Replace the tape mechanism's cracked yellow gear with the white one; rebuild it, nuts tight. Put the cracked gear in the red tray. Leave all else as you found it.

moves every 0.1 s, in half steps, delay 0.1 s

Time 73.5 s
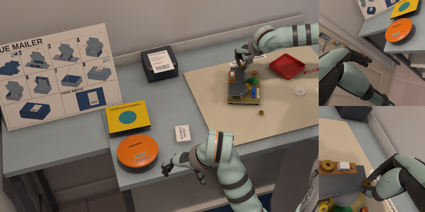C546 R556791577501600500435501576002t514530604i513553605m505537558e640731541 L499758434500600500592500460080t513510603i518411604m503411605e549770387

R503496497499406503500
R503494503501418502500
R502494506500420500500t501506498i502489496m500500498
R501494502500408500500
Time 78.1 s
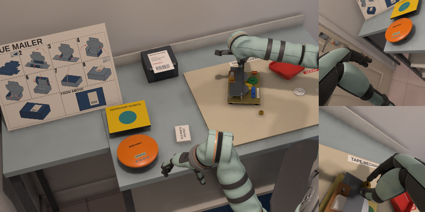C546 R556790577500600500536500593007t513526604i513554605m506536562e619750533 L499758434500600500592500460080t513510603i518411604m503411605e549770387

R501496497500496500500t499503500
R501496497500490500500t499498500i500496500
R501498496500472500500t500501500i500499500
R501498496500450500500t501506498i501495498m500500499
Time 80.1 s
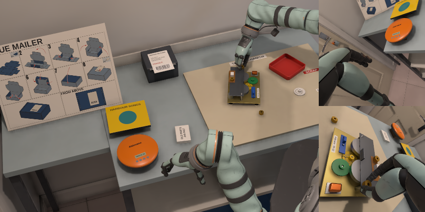C546 R556790577499600501437500422003t514529604i513551605m506537553e619729546 L499758434500600500592500460080t513510603i518411604m503411605e549770387

R501494496499470498500
R501494496499486498500
hold
hold
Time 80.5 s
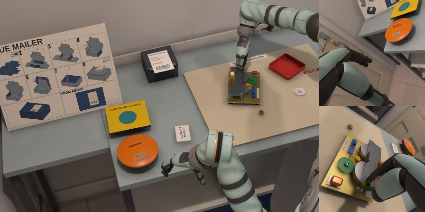C546 R556790577500600500453500411004t514528604i513551605m506537553e610729546 L499758434500600500592500460080t513510603i518411604m503411605e549770387

hold
hold
R498494494
Rt498508497i501491497m500500499
R501494496
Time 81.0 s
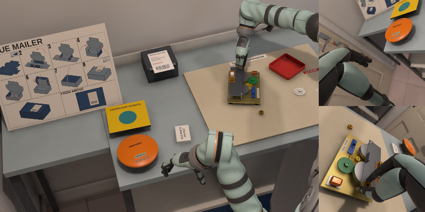C546 R556790577500600500453500411004t514527604i514550604m506537553e610729546 L499758434500600500592500460080t513510603i518411604m503411605e549770387

hold
hold
R501494496500502500500t499506499i501495499
R501494497501508502500t500502500i500499500
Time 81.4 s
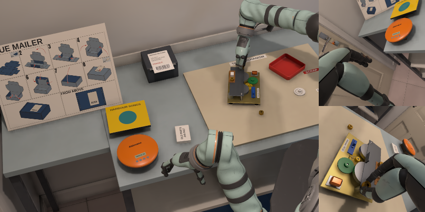C546 R556790577500600500453500412004t514527604i513550604m506537552e610729546 L499758434500600500592500460080t513510603i518411604m503411605e549770387

R501494497501528502500t500499500i500501500
R502494499500550500500t500499500i500501500
R504496499500576500500t500498500i500502500
R504496499500596500500e599484494
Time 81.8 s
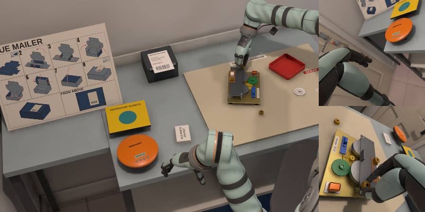C546 R556790577500600500430500428007t514525604i513552605m506537552e617729546 L499758434500600500592500460080t513510603i518411604m503411605e549770387

R506496498501604502500
R506496498503604501500i500500499
R503496497501594502500
R501498496501582502500
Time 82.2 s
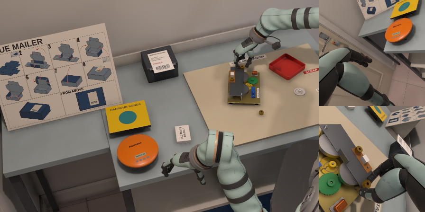C546 R556790577501600501400501497009t514524604i513554605m506537552e637722546 L499758434500600500592500460080t513510603i518411604m503411605e549770387

R500498494501576502500e513474502
R499498492499578503500i500498500e521538482
R501498496501584502500i500498500e516572473
R503496501503594501500i500498500
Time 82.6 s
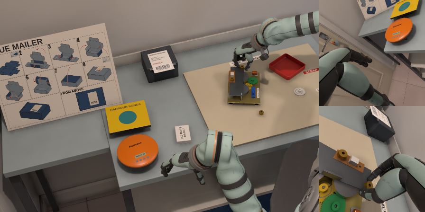C546 R556790576501600499416501554009t514524604i513554605m506537552e642719545 L499759434500600500592500460080t513510603i518411604m503411605e549770387

R501494502503602501500i500497499
R501494502502606499500
R500496500502608499500
R500498500502596499500i500497500
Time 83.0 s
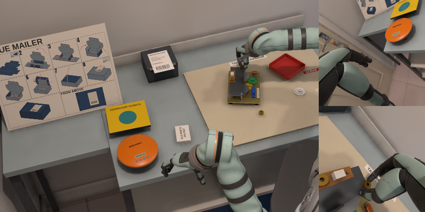C546 R556790577499600500477500597009t514524604i513553604m506537552e637735540 L499758434500600500592500460080t513510603i518411604m503411605e549770387

R501498497501580497500
R503496497501560497500i500498500
R503498497499540498500
R503498497499522498500
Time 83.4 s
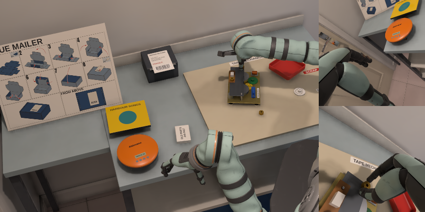C546 R556790578499600501530500595008t514524604i513552605m506537552e623748534 L499758434500600500592500460080t513510603i518411604m503411605e549770387

R501498496i500500499
hold
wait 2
Ri500500501
hold
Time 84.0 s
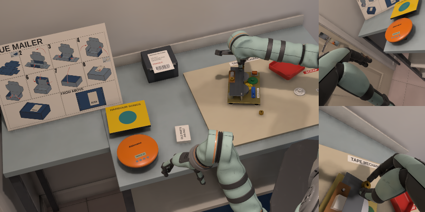C546 R556790577500600501536500593008t514524604i513553604m506537552e619750533 L499758434500600500592500460080t513510603i518411604m503411605e549770387

hold
R502498499
hold
R501496497i500501500m500500502
Ri500502500m500500503
Rt499503500i500498500m499499510
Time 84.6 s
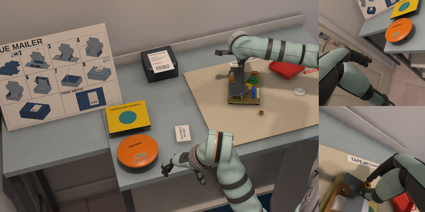C546 R556790578500600501536500593009t514524604i513553605m506537553e619750533 L499758434500600500592500460080t513510603i518411604m503411605e549770387

Rt499505500
hold
R501496497500498500500t499500500i500497500
R501496497500496500500t500503499i500499499
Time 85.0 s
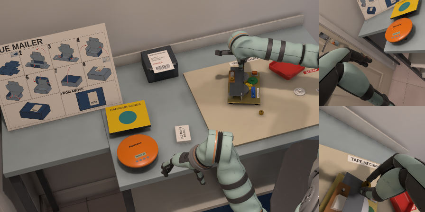C546 R556790577500600501536500593005t513526605i513552605m505536562e619750533 L499758434500600500592500460080t513510603i518411604m503411605e549770387

R501496497500494500500t501507498i501495498m500500499
R501496497500488500500t501511497i502491497m500500497
R501496496500468500500
R501496496500446500500m500500497
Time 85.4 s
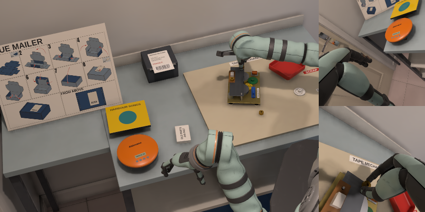C546 R556790577500600500528500596003t513528604i514551605m505536561e621749534 L499758434500600500592500460080t513510603i518411604m503411605e549770387

R501496497500420500500i501491497m500500497
R503496497500402500500e578424531
R503496495500396500500m500500497
R503496495500394500500
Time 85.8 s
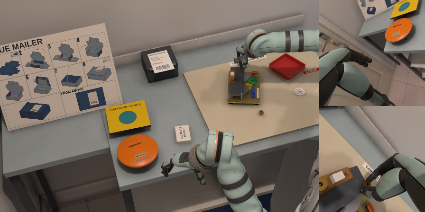C546 R556790577501600501466500594003t514529604i513552605m505537557e635738539 L499758434500600500592500460080t513510603i518411604m503411605e549770387

R503496495498394501500
R503498495498400501500t500507498m500500498
R503496497498412501500
R503494501500424500500
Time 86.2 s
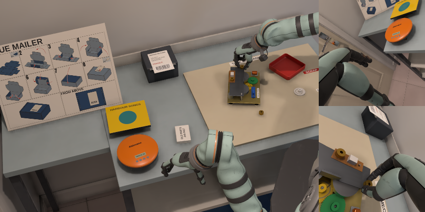C546 R556791577501600501410501543002t512530604i513553605m505537555e642720545 L499758434500600500592500460080t513510603i518411604m503411605e549770387

R503496503500422500500t502506498m500501498
R503496501498408501500
R501496497498396501500
R499496496498392501500t499506498i501488497
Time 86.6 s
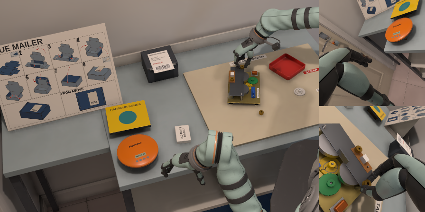C546 R556790577501600501402501480003t514530604i513553605m505537553e637721546 L499758434500600500592500460080t513510603i518411604m503411605e549770387

R499496496500400500500
R499496496500414500500
R501494496499432498500
R501494496501452497500
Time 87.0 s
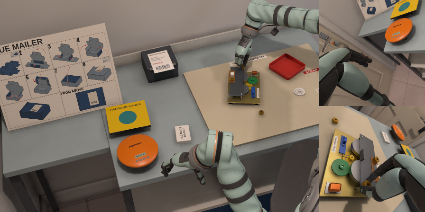C546 R556790577499600500438499421004t514528604i513551605m505537553e619728547 L499758434500600500592500460080t513510603i518411604m503411605e549770387

R501496496502472499500t500509497i502491496
R501496496502488499500
hold
hold
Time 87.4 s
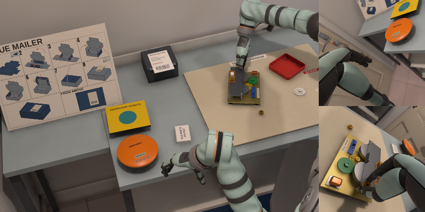C546 R556790577499600501454500411004t513527604i514550604m505537553e611728547 L499758434500600500592500460080t513510603i518411604m503411605e549770387

R501496497500504500500t500509497i501493498
R501496497500510500500t500504499i500497499
R501494497500528500500t500499500i500501500
R502496499500550500500i500501500
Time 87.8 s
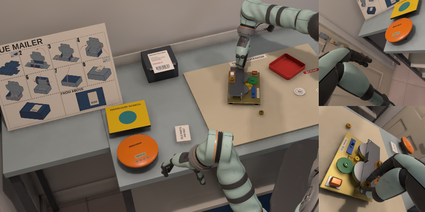C546 R556790577500600501448500414005t513527604i514551604m505537553e611728547 L499758434500600500592500460080t513510603i518411604m503411605e549770387

R504496499500576500500t500498500i500502500
R506496498500596500500t500498500i500502500
R506496498501604502500e595468495
R504496499501604502500
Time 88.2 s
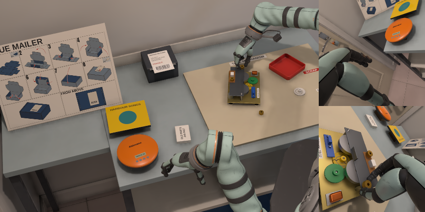C546 R556790577501600501409501460009t513525604i514554605m505537553e628727546 L499758434500600500592500460080t513510603i518411604m503411605e549770387

R501496497501594502500
R501496496501582502500
R500498494501578502500i500498499e518480498
R499498492499578503500e523542482
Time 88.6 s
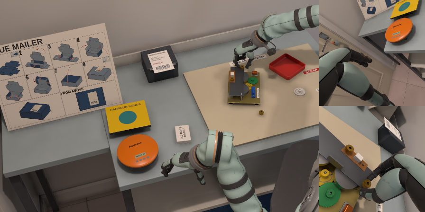C546 R556790577502600500404501526010t513524604i514555605m505537553e639714547 L499758434500600500592500460080t513510603i518411604m503411605e549770387

R501496496501584502500e518572473
R503496501503594501500i500498500
R503496501503602501500
R500496500502606499500
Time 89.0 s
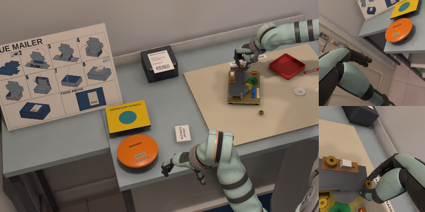C546 R556790577500600499440500580009t513524604i513554604m505537553e641726543 L499758434500600500592500460080t513510603i518411604m503411605e549770387

R500496500502608499500
R500496500502598499500
R499496498501580497500t500499500m500500501
R501496497501560497500i500502500m500499504
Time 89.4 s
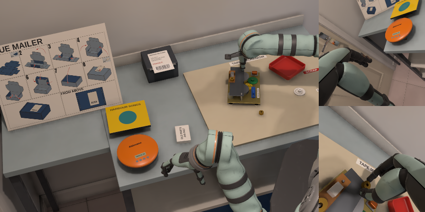C546 R556790578498600500511500599009t513524604i513553604m505537553e629743537 L499758434500600500592500460080t513510603i518411604m503411605e549770387

R503498497501540497500i499503501
R503498495499522498500t500499500m500499506
R501498496499508498500
R501498497
